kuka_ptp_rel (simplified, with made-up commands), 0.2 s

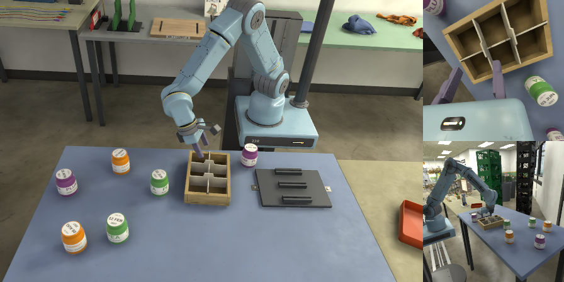R joints 42 34 -6 103 11 70 19, 444 -286 104, 15 41 -90, 96 -26 5, 59. Torso joints 507. Camera 1249 -327 803, -78 7 -63, 3 100 7

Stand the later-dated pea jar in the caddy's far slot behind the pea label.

PTP_REL {A1 0.74, A2 -0.21, A3 -1.01, A4 0.58, A5 5.80, A6 -2.36, A7 3.48}
